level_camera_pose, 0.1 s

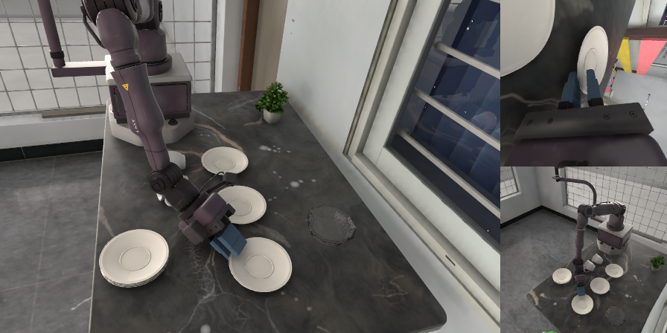R 18 525 422, 74 57 -35, 52 -82 -25, 14. Camera 1302, 6 61 79, 100 -9 0
R504631356574557465552418475014

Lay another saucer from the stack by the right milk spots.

R502631357574557465552418475017
